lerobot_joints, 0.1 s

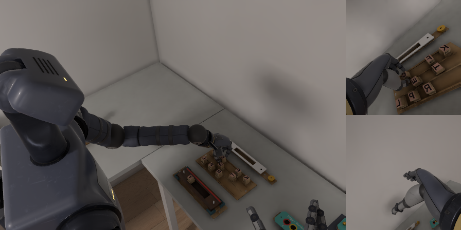R joints -22 35 38 142 -100 32 -118, 418 -277 1305, 50 87 3, 85 -50 20, 96, tips 15 -12 123, 21 106 124, 4 106 125, -13 107 122, -28 104 102. L joints 22 26 -35 86 8 -63 45, 580 217 853, 0 0 -100, -99 -16 0, 15, tips 15 -26 124, 15 -68 126, 7 -43 74, -10 -40 66, -21 -39 60. Torso joints 832. Camera 145 -516 1878, 24 70 -67, 90 -42 -12
{"right_j1.pos": -21.9, "right_j2.pos": 34.5, "right_j3.pos": 37.9, "right_j4.pos": 142.2, "right_j5.pos": -99.6, "right_j6.pos": 32.4, "right_j7.pos": -117.6, "right_grip.pos": 100, "right_thumb_x.pos": 14.9, "right_thumb_y.pos": -12.0, "right_thumb_z.pos": 123.1, "right_index_x.pos": 21.1, "right_index_y.pos": 105.6, "right_index_z.pos": 124.2, "right_middle_x.pos": 3.9, "right_middle_y.pos": 106.3, "right_middle_z.pos": 125.3, "right_ring_x.pos": -12.5, "right_ring_y.pos": 106.7, "right_ring_z.pos": 121.6, "right_little_x.pos": -28.1, "right_little_y.pos": 104.4, "right_little_z.pos": 102.2, "left_j1.pos": 22.1, "left_j2.pos": 25.9, "left_j3.pos": -35.5, "left_j4.pos": 86.5, "left_j5.pos": 8.0, "left_j6.pos": -63.1, "left_j7.pos": 44.6, "left_grip.pos": 15, "left_thumb_x.pos": 14.9, "left_thumb_y.pos": -26.0, "left_thumb_z.pos": 124.3, "left_index_x.pos": 15.0, "left_index_y.pos": -68.3, "left_index_z.pos": 125.6, "left_middle_x.pos": 6.6, "left_middle_y.pos": -43.5, "left_middle_z.pos": 74.0, "left_ring_x.pos": -10.2, "left_ring_y.pos": -39.9, "left_ring_z.pos": 66.1, "left_little_x.pos": -21.1, "left_little_y.pos": -39.0, "left_little_z.pos": 59.6, "t1.pos": 831.6}

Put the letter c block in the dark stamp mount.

{"right_j1.pos": -21.9, "right_j2.pos": 34.5, "right_j3.pos": 37.9, "right_j4.pos": 142.2, "right_j5.pos": -99.6, "right_j6.pos": 32.4, "right_j7.pos": -117.6, "right_grip.pos": 100, "right_thumb_x.pos": 14.9, "right_thumb_y.pos": -12.0, "right_thumb_z.pos": 123.1, "right_index_x.pos": 21.1, "right_index_y.pos": 105.6, "right_index_z.pos": 124.3, "right_middle_x.pos": 3.9, "right_middle_y.pos": 106.3, "right_middle_z.pos": 125.3, "right_ring_x.pos": -12.6, "right_ring_y.pos": 106.7, "right_ring_z.pos": 121.6, "right_little_x.pos": -28.2, "right_little_y.pos": 104.3, "right_little_z.pos": 102.2, "left_j1.pos": 22.1, "left_j2.pos": 25.9, "left_j3.pos": -35.5, "left_j4.pos": 86.5, "left_j5.pos": 8.0, "left_j6.pos": -63.1, "left_j7.pos": 44.6, "left_grip.pos": 7, "left_thumb_x.pos": 14.9, "left_thumb_y.pos": -30.9, "left_thumb_z.pos": 124.3, "left_index_x.pos": 15.0, "left_index_y.pos": -62.4, "left_index_z.pos": 125.6, "left_middle_x.pos": 6.5, "left_middle_y.pos": -43.6, "left_middle_z.pos": 74.2, "left_ring_x.pos": -10.2, "left_ring_y.pos": -39.8, "left_ring_z.pos": 66.1, "left_little_x.pos": -20.7, "left_little_y.pos": -38.9, "left_little_z.pos": 59.6, "t1.pos": 831.6}
